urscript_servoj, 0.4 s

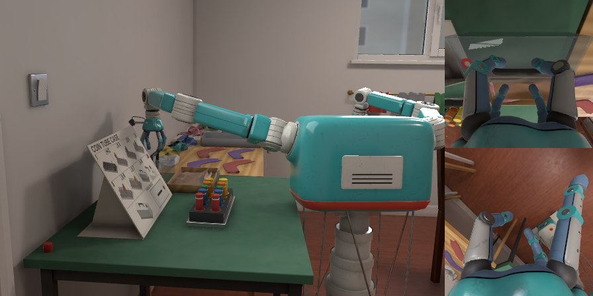R joints 93 47 -64 73 84 -90 -130, 619 -206 151, 25 4 -97, -97 9 -24, 31, tips 0 -22 123, 90 0 114, 0 22 123, -96 0 108. L joints 74 103 -72 60 -73 93 12, 371 720 147, 1 0 -100, 80 60 1, 58, tips 0 35 123, 36 0 123, 0 -36 123, -35 0 123. Torso joints 308. Base. Camera -1367 529 481, 98 -5 -19, -5 -100 1
servoj([1.6160, 0.8277, -1.1094, 1.2799, 1.4716, -1.5634, -2.2700]) # right
rq_move(193) # right
set_thumb([0.000, -0.022, 0.123]) # right
set_index([0.090, 0.000, 0.114]) # right
set_middle([0.000, 0.022, 0.123]) # right
set_ring([-0.096, 0.000, 0.108]) # right
servoj([1.2850, 1.7990, -1.2619, 1.0469, -1.2803, 1.6156, 0.2160]) # left
rq_move(138) # left
set_thumb([0.000, 0.035, 0.123]) # left
set_index([0.036, 0.000, 0.123]) # left
set_middle([0.000, -0.036, 0.123]) # left
set_ring([-0.035, 0.000, 0.123]) # left
set_torso([0.308])
set_base([0.000, 0.000, 0.0000])

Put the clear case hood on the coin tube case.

set_index([0.094, 0.000, 0.111]) # right
set_ring([-0.096, 0.000, 0.109]) # right
servoj([1.2485, 1.8027, -1.2747, 1.0700, -1.2570, 1.5680, 0.2214]) # left
set_base([0.000, 0.000, 0.0003])
